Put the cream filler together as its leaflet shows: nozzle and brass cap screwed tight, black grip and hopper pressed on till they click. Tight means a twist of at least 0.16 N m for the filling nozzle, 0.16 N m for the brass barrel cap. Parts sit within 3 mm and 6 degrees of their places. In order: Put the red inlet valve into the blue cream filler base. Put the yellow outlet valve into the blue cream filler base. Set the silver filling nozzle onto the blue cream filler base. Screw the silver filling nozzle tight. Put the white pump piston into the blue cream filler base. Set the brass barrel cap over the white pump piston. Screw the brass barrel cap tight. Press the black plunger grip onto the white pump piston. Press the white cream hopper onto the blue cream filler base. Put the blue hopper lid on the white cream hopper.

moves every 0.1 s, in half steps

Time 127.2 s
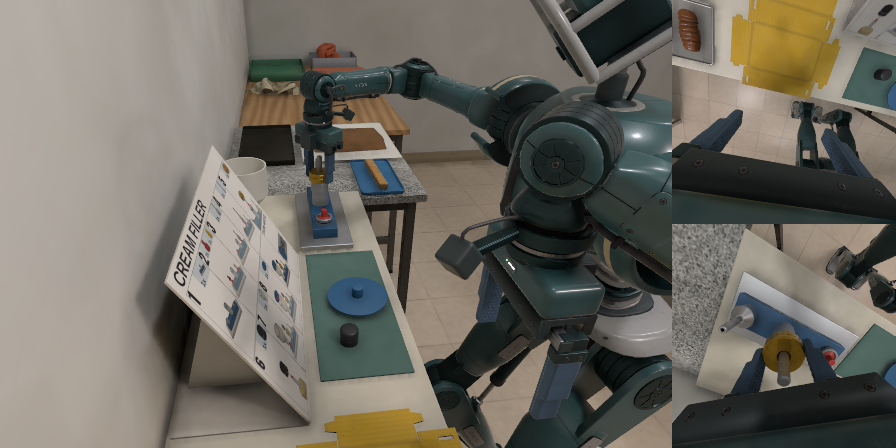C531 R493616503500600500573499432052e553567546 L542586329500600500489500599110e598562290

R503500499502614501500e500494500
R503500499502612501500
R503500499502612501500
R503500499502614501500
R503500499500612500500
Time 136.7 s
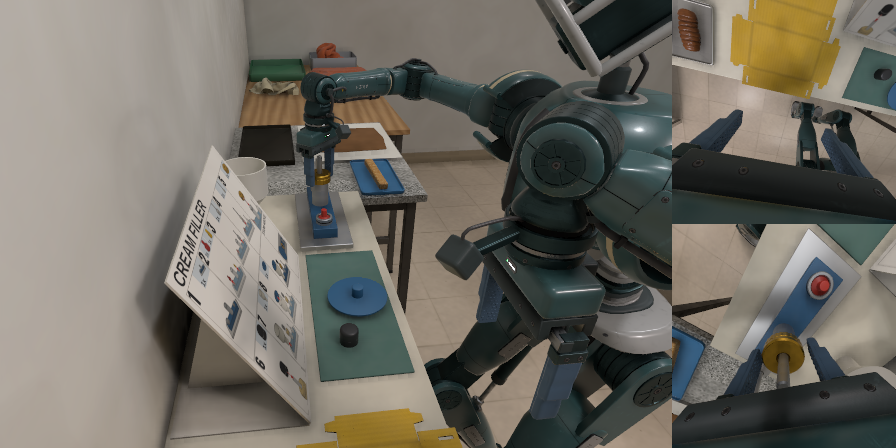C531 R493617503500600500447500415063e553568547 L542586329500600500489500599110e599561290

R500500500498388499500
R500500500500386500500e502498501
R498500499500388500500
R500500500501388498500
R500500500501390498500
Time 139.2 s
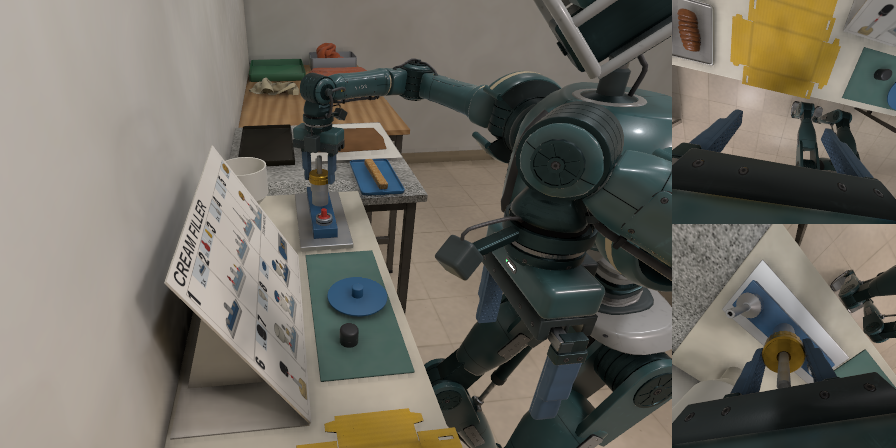C531 R493617503501600500585499448052e553568546 L542586329500600500489500599110e599561290

R500500500501620503500
R501500498502620501500
R501500498502620501500e502496501
R501500498502620501500
R501500498502618501500
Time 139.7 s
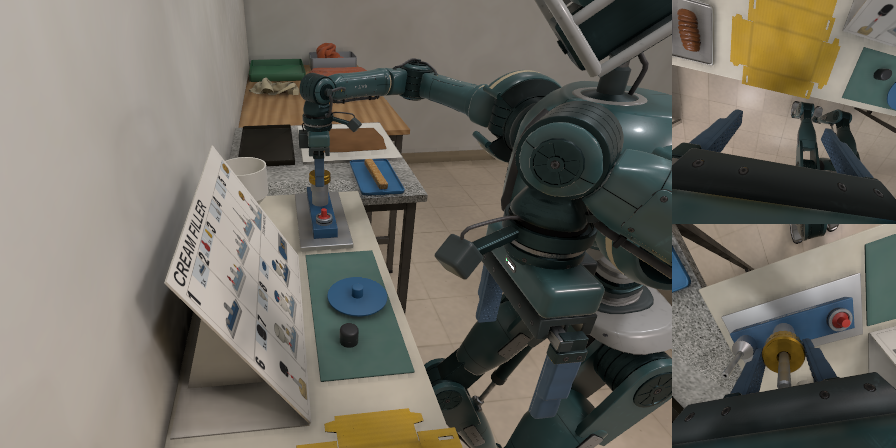C531 R492617503500600499493499400052e553568547 L542586329500600500489500599110e599561290

R501500498502620501500
R502500497502620501500
R502500497502620501500e502496501
R502500497500616500500
R502500497500602500500
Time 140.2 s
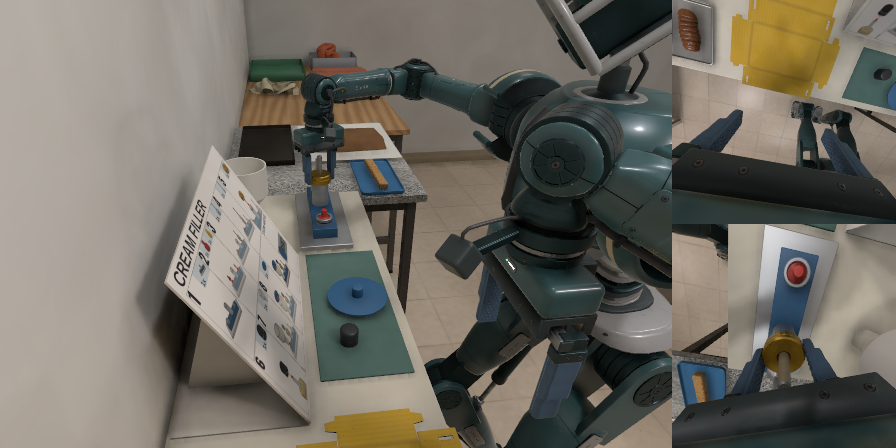C531 R493617504500600500409500458052e553568547 L542586329500600500489500599110e599560290

R502500497500582500500
R500500496500564500500
R500500496500552500500
R500500496500548500500
R500500496499548502500
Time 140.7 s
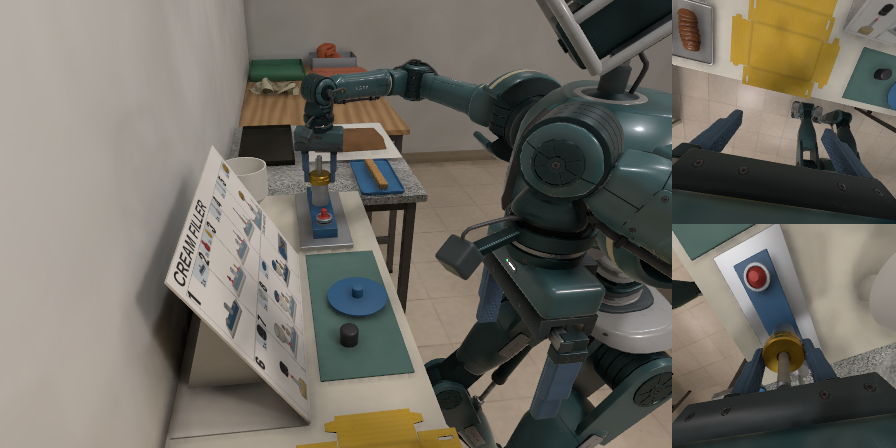C531 R493617504500600501401500511052e553568547 L542586329500600500489500599110e599561290

R500500496499548502500e500494500 Le500502500
R500500496497548501500
R499500497497550501500
R501500498500540500500
R500500500500522500500
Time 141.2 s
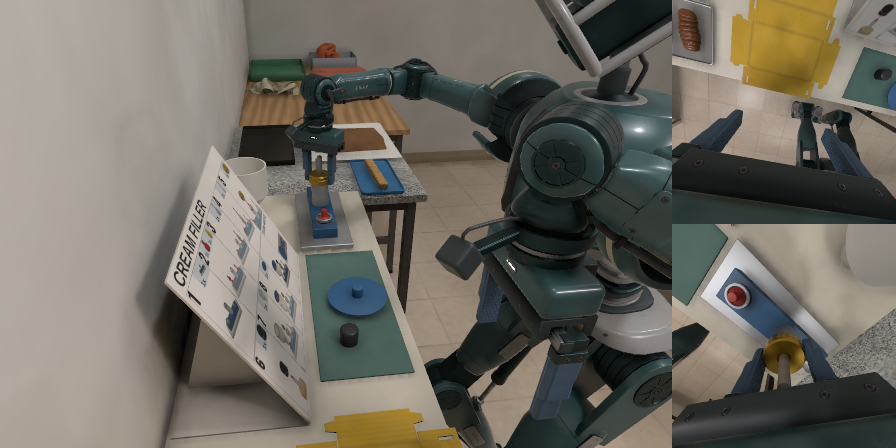C531 R493617503500600500412500547051e553568547 L542586329500600500489500599110e599561290

hold
hold
R500500500500506500514
hold
hold
hold
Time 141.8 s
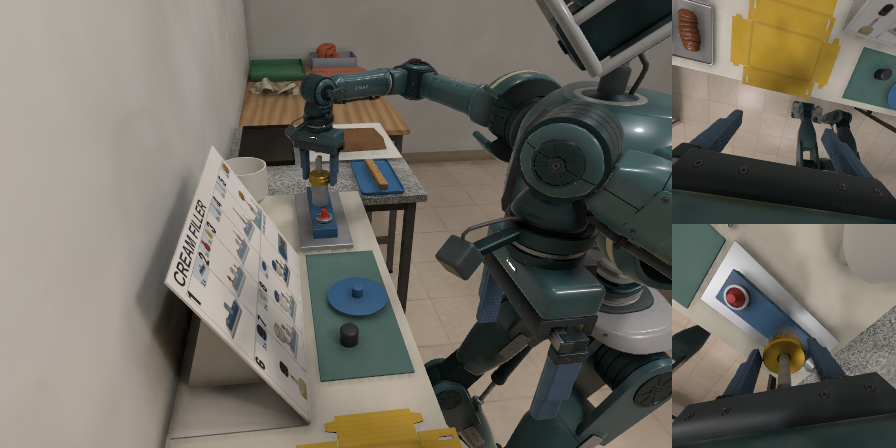C531 R493617503500600500413500549065e553568547 L542586329500600500489500599110e599561290

hold
hold
R500480500
R500458500
R500434500
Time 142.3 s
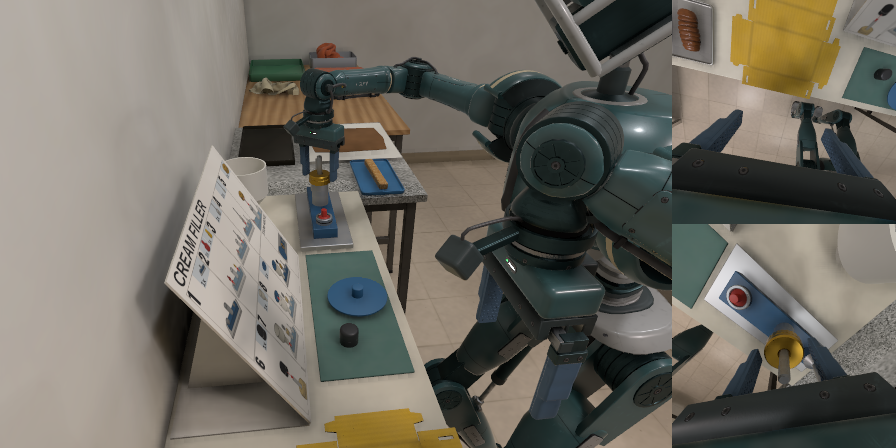C531 R493613503500600500413500550065e553567546 L542586329500600500489500599110e599561290

R501422498
R501430494500490500500
R502448485500476500489
R505468459500454500500
R507480435500438500500e470482476
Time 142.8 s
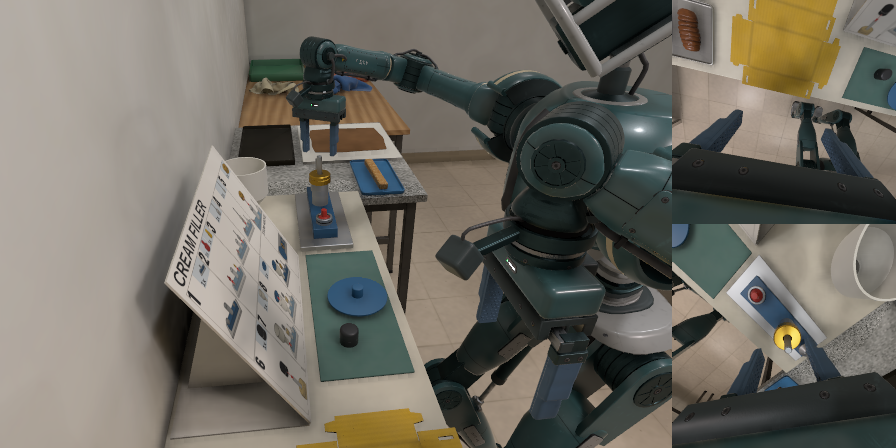C531 R493598499500600500406500534054e550562544 L542586329500600500489500599110e599561290

R510486416501424498500
R509490411501418498500
R512496410500412500500
R512496410500408500500
R510496409500402500500
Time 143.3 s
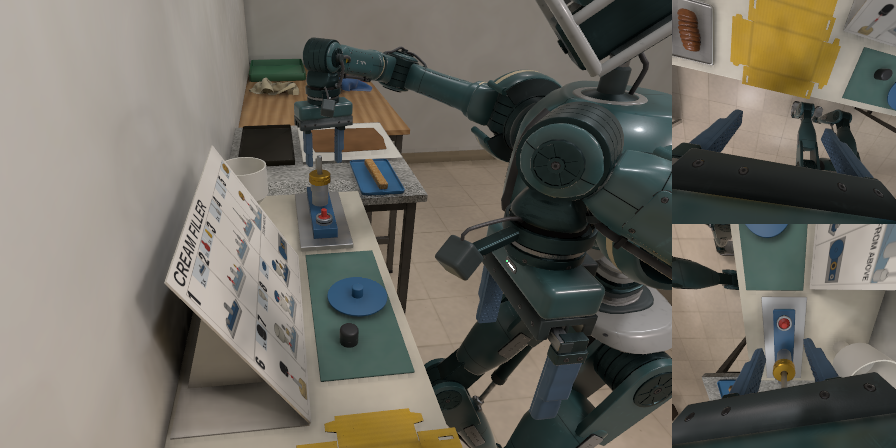C531 R496595477500600501409500459054e539559534 L542586329500600500489500599110e599561290

R510498409498398499500
R512500410498394499500e458494444
R512498410500392500500e460490441
R510498409500388500500e462490437
R510500409498388499500e467482436
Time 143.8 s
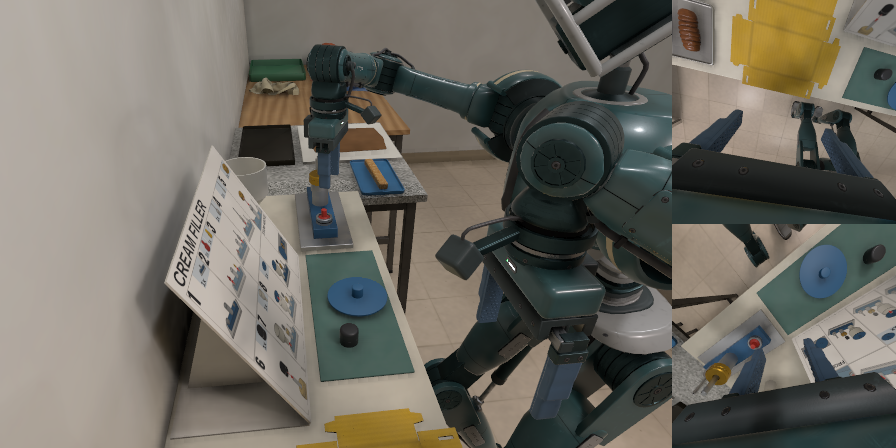C531 R499595453500600501482501402054e527558519 L542586329500600500489500599110e599561290

R512502410498386499500e471480433
R511504412500386500500
R512508410500384500500
R510510409500386500500
R511514412497388501500
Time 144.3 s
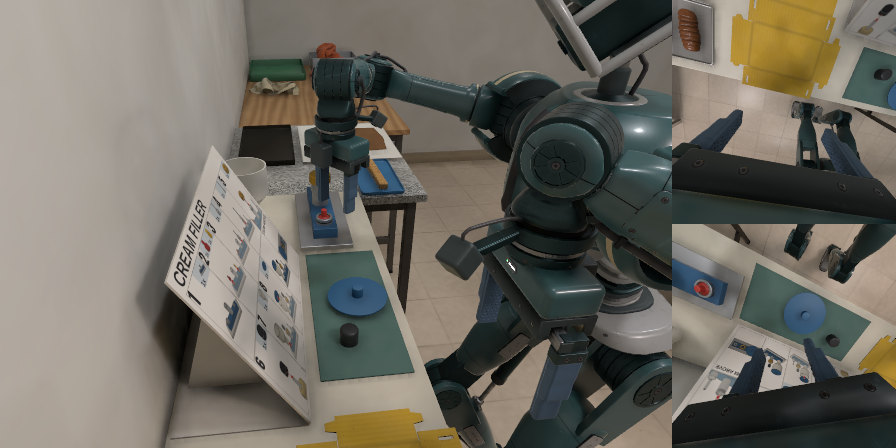C531 R501596429500600501576500435054e520556499 L542586329500600500489500599110e599561290

R511520412498390499500
R511526415500392500500
R510532416500394500500
R509540423499398502500
R509550427498402499500
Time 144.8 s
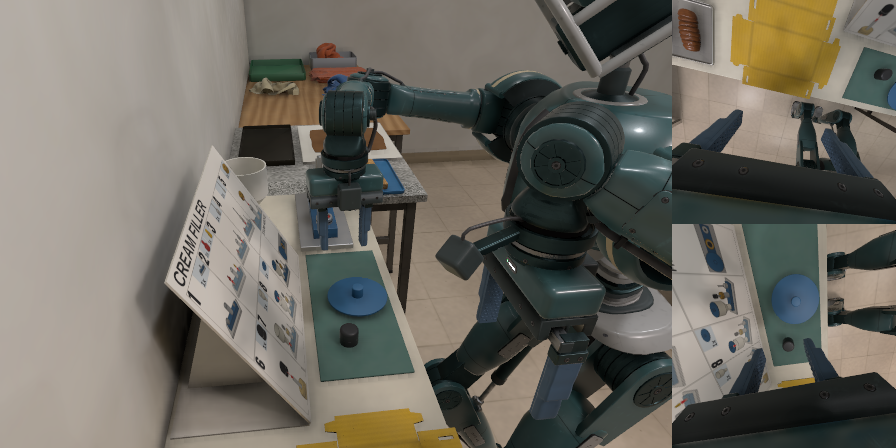C531 R504604407500600501596500527054e517561479 L542586329500600500489500599110e599561290

R508562438498408499500
R507572447500412500500
R505578462499420502500
R504580472499424502500
R501566487500440500500
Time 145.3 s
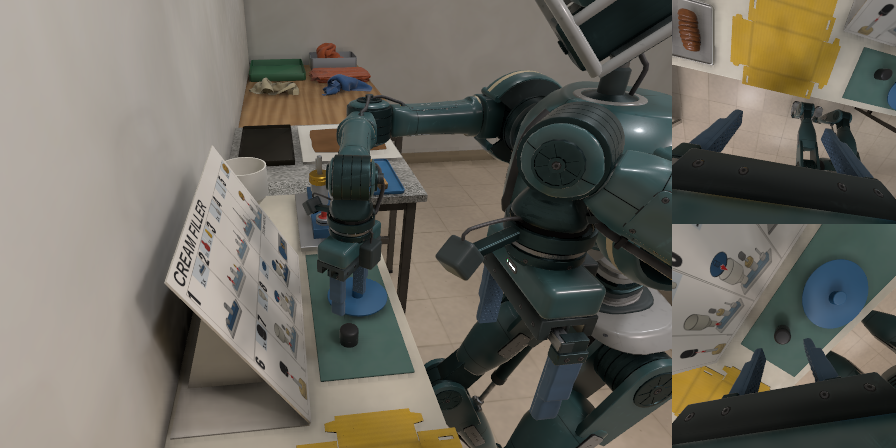C531 R505622394500600500550500587054e517571468 L542586329500600500489500599110e599561290

R500548496500458500500
R500526500500478500500
R500508500
hold
hold
hold
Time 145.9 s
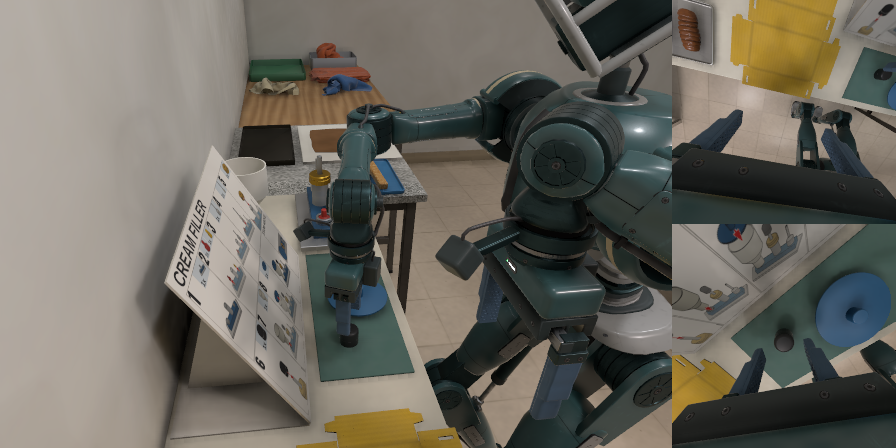C531 R505629394500600501532500595054e517574467 L542586329500600500489500599110e599561290

R500510500498498499500 Le495510502
R501524498
R501536498
R501540498499500502491
R502540501
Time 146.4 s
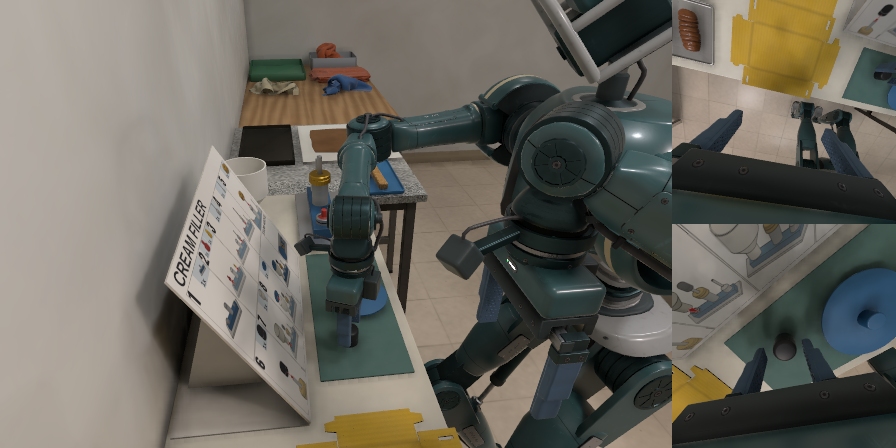C531 R506637393500600499532501595046e518578467 L542586329500600500489500599110e598562290

R500530500
R500514500
hold
R500500500
R500500500500500500460
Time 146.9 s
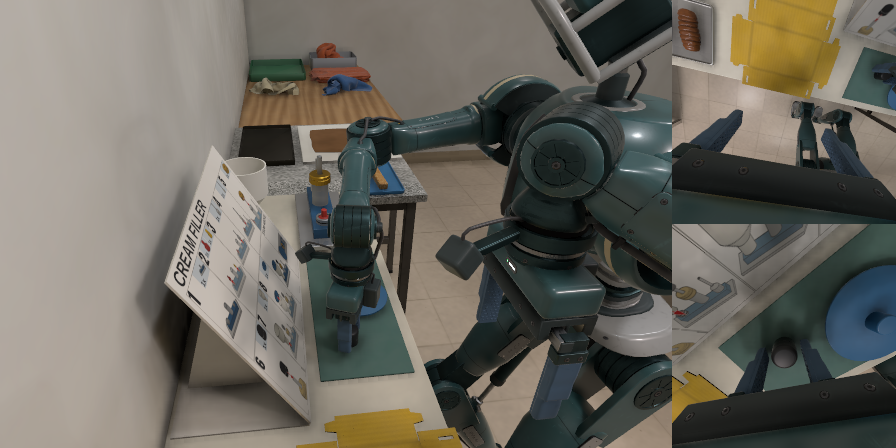C531 R506639393500600499532501595045e518580467 L542586329500600500489500599110e598562290

R500500500500500500460
R500500500500500500460
R500500500500500500467
hold
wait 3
R500482500
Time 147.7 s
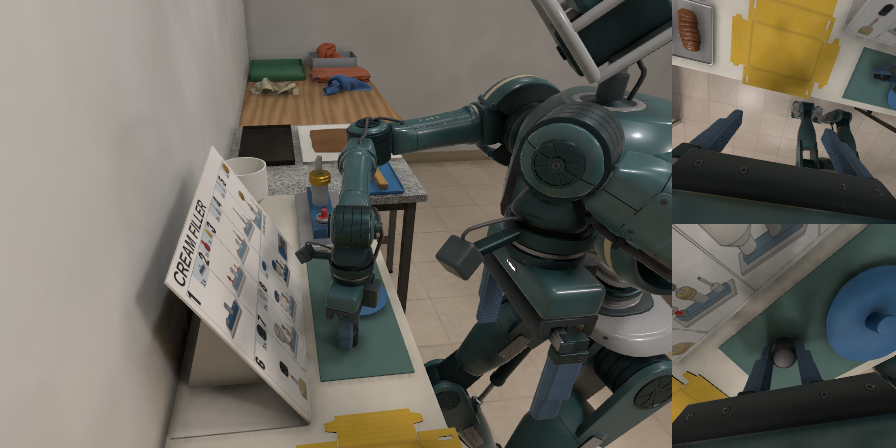C531 R506639393500600499532501595031e518580467 L542586329500600500489500599110e598562290

R499458502503500499500
R498428508
R498408515
R496400532
R495400550
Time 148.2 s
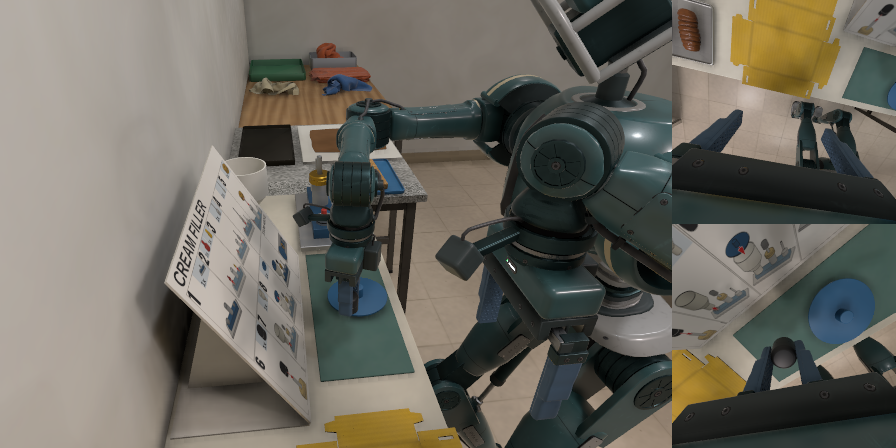C531 R505621397500600500531500595031e517570470 L542586329500600500489500599110e598562290

R492408567
R491420577
R488432590
R488444599e512462589
R487452605e519460593
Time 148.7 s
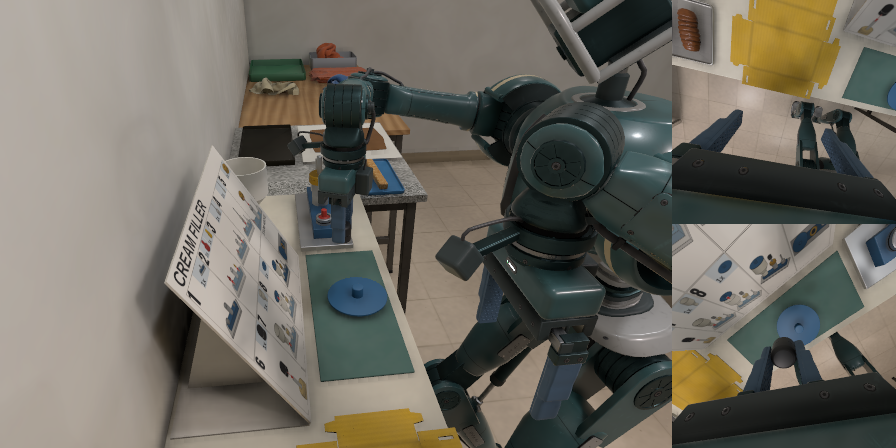C531 R503600418499600500531500595031e518560490 L542586329500600500489500599110e598562290

R487460605e525470594
R487468609e532472594
R487476609e538478592
R486480611
R486482614
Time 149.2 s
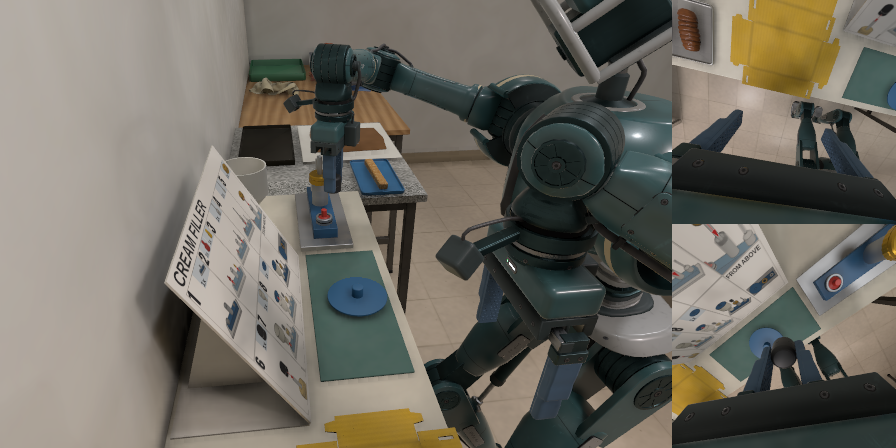C531 R500592447500600500531500595031e526554514 L542586329500600500489500599110e598562290

R486486614
R486490614
R486494614
R486498614
R486500614e553512557
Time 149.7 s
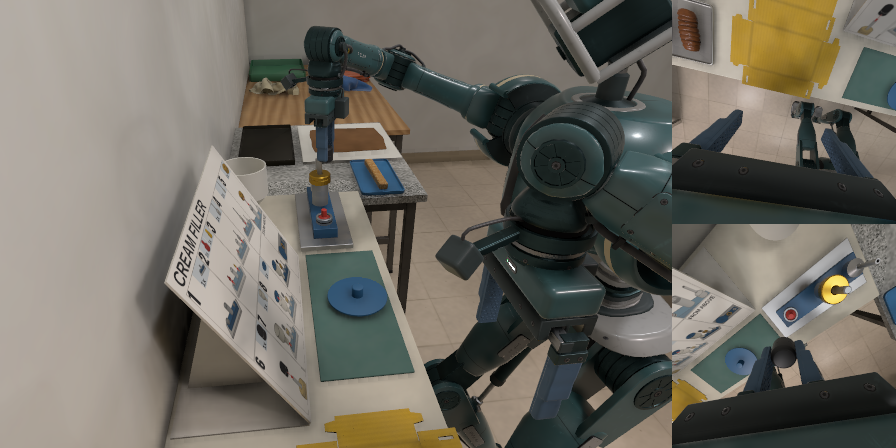C531 R496590477500600500531500595031e539558533 L542586329500600500489500599110e598562290

R486502614e550508549
R488510608
R490518595
R493526565
R495528534
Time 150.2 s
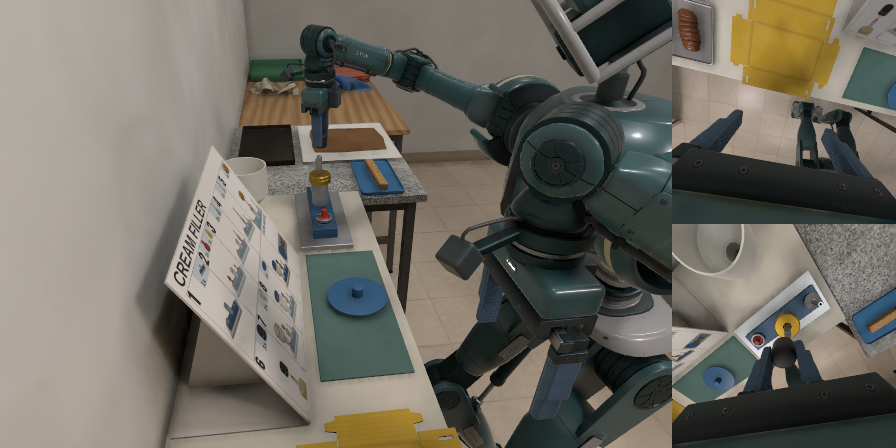C531 R493593502500600500531500595031e550562544 L542586329500600500489500599110e598562290

R499520511
R499508502
hold
hold
hold
R499512497
